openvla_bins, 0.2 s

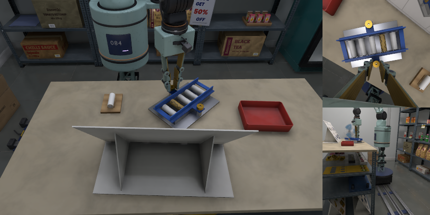R 45 -98 903, 0 71 71, -90 30 -31, 26. Base. Camera 1495, 1 -70 -71

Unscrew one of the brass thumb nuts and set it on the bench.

128 128 128 128 67 68 30 128 128 128
